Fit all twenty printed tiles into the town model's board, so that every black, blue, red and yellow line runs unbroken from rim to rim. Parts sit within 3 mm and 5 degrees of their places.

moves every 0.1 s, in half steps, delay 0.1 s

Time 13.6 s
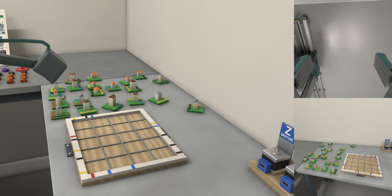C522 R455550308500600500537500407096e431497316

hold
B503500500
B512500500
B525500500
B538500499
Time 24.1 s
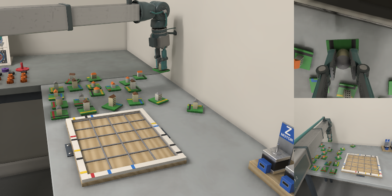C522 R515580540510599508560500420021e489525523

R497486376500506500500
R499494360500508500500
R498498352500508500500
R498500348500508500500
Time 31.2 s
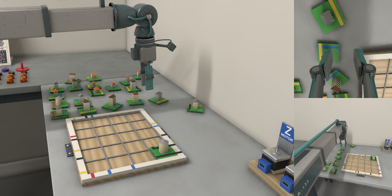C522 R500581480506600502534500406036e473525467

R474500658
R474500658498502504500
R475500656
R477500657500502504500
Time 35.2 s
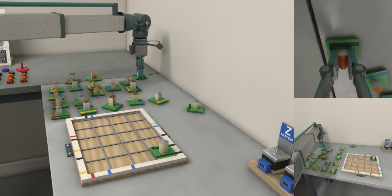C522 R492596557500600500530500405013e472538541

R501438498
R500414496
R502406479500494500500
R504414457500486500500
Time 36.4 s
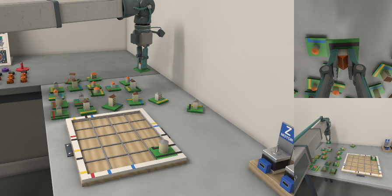C522 R495577523500600500564500423013e474522512

R517500346500452500500
R519500347498452499500
R518500349498450499500
R516500348498450499500
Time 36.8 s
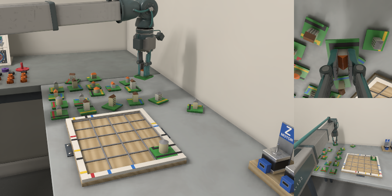C522 R497577500500600501581500441013e475522491

R517500346500450500500
R517500346500452500500
R517500346500452500500
R516500348498452499500
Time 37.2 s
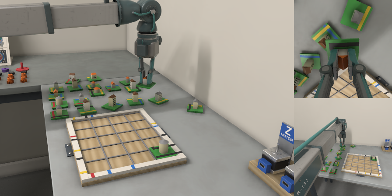C522 R499577477500600501593500464013e476522470

R516500348498452499500
R516500348498452499500
R517500346498452499500
R517500346499450502500
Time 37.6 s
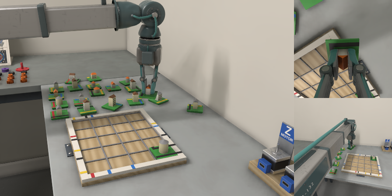C522 R502577453500600501599500489013e477522449

R517500346499450502500
R518500349500450500500
R517500355498452499500
R515502368498456499500
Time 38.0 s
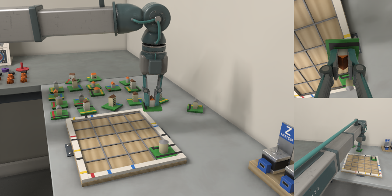C522 R504577430499600501599500515013e479522429

R512508391498462499500
R510520417500472500500
R505542448500482500500
R502560474
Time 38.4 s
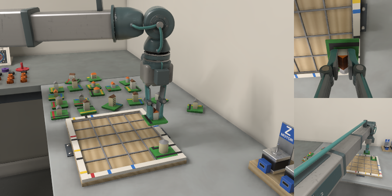C522 R505579413500600500594500534013e481523413

R501564489
R500554496
R500534500
hold
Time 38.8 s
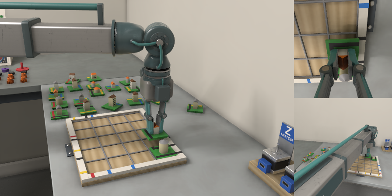C522 R506588411500600500593500536013e481530410

hold
R500502500
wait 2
R500506500
R500514500
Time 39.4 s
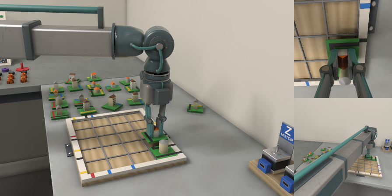C522 R506589411500600500593500536013e481532410

R500518500
R500518500500498500500
R503516499
R504514497
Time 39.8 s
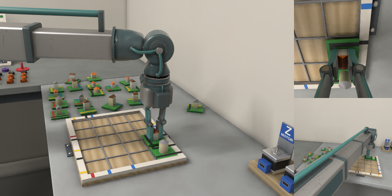C522 R506592411500600500593500537013e481534410

R504512497
hold
hold
R502504501500500500523
hold
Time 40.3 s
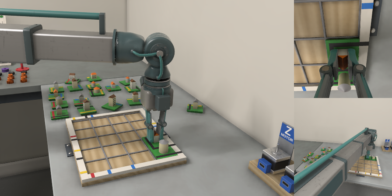C522 R506593411500600500593500537013e481536410

hold
R500502500
hold
hold
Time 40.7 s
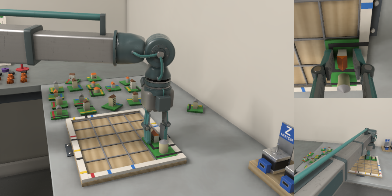C522 R506594411499600500593500537036e482536410

R500498500
R500486500
R500470500
R499446502
R497430505500502500500
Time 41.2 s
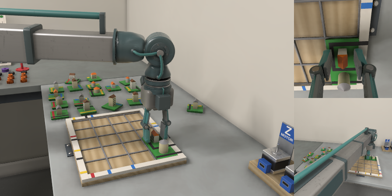C522 R506592411500600500593500537036e481535410

R488434519500510500500
R477452535500518500500
R459472562500528500500
R441488587500538500500
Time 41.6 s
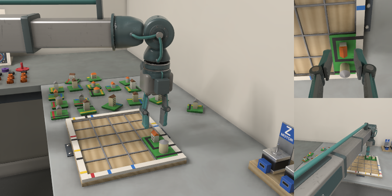C522 R505583413500600500594500534036e480526412

R428496607500544500500
R422500619500550500500
R419500625500550500500
R417500628500552500500
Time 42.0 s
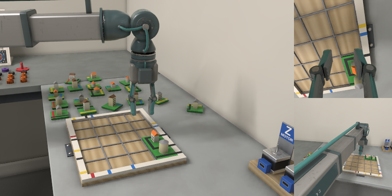C522 R496581428500600500599500513036e471525425

R415500627500552500500
R415500627500552500500
R415500627502552501500
R419500625502550501500
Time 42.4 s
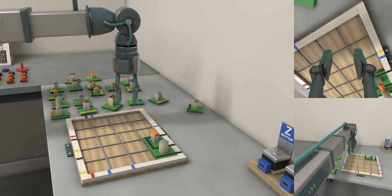C522 R483581447500600500599500486036e459525442

R427502609502546501500
R439506590502540501500
R458514564500530500500
R474520541500520500500
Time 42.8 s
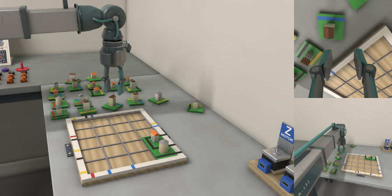C522 R472581465500600500592500462036e449525456

R486518522
hold
hold
hold
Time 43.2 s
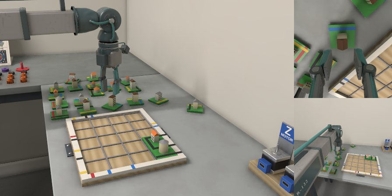C522 R469584470500600500589500454036e446528461

hold
R503514506
R508530511
R508550515
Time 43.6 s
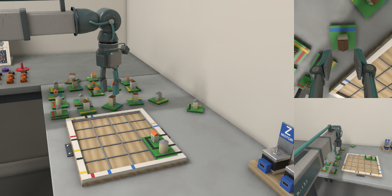C522 R469585471500600500589500454036e446528461

R508560515
R506554510
R503542506
R502526501
